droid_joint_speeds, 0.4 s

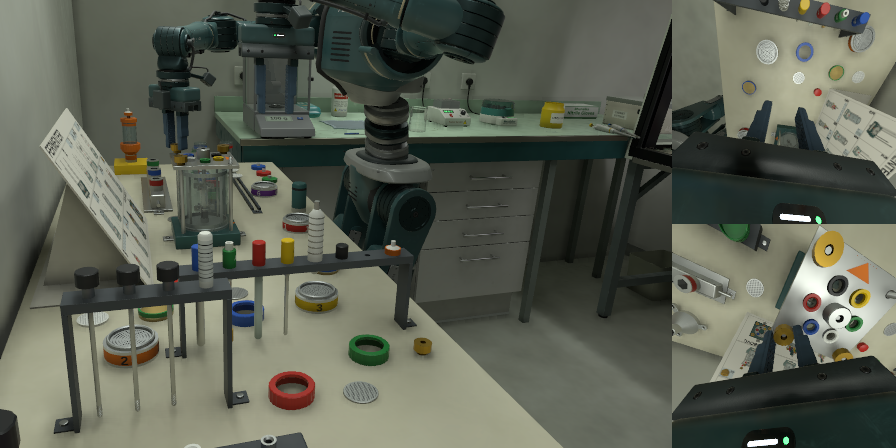R joints 86 2 -92 70 -92 87 -151, 491 48 203, -1 0 -100, -62 79 1, 26. L joints 102 85 -85 112 -83 105 -65, 359 418 333, 0 1 -100, 100 -5 0, 34. Torso joints 495. Base. Camera 569 1323 449, -32 -89 -32, -95 32 5

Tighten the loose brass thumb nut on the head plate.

[0.00, 0.00, 0.01, 0.00, 0.00, 0.00, 0.49, 1.00, 0.00, 0.00, 0.00, 0.00, 0.00, 0.00, 0.00, 0.69, 0.000, 0.000, 0.000, 0.000]
